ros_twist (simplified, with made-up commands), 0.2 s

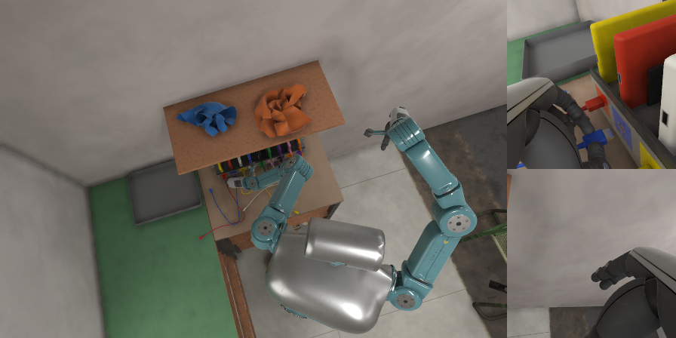R 472 -23 654, 0 0 -100, 100 0 0, 96, tips 15 -12 123, 21 106 124, 4 106 125. L 294 543 23, 36 32 -88, 61 -79 -4, 4, tips 18 -33 106, 19 -60 108, 6 -45 63. Base. Camera -89 114 1653, 27 21 -94, 39 -92 -9

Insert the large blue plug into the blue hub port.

right_twist: {linear: {x: 0.000, y: 0.000, z: 0.000}, angular: {x: 0.00, y: 0.00, z: 0.00}}
right_gripper: {position: 0.096}
right_thumb: {thumb_x: 0.000, thumb_y: 0.000, thumb_z: 0.000}
right_index: {index_x: 0.000, index_y: 0.000, index_z: 0.000}
right_middle: {middle_x: 0.000, middle_y: 0.000, middle_z: 0.000}
left_twist: {linear: {x: 0.012, y: 0.014, z: 0.005}, angular: {x: 0.00, y: 0.00, z: 0.13}}
left_gripper: {position: 0.000}
left_thumb: {thumb_x: 0.000, thumb_y: 0.000, thumb_z: 0.000}
left_index: {index_x: 0.000, index_y: 0.000, index_z: 0.000}
left_middle: {middle_x: 0.000, middle_y: 0.000, middle_z: 0.000}
cmd_vel: {linear: {x: 0.000, y: 0.000}, angular: {z: 0.00}}
